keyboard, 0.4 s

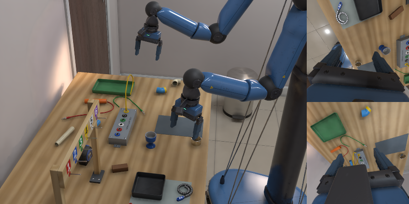R -24 846 1740, -13 99 -6, 94 10 -33, 94. L 125 912 1227, -10 100 -1, -77 -7 64, 94. Base. Camera 1109, 0 54 84, 100 -1 0

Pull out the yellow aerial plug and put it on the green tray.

B 54 34 1.7
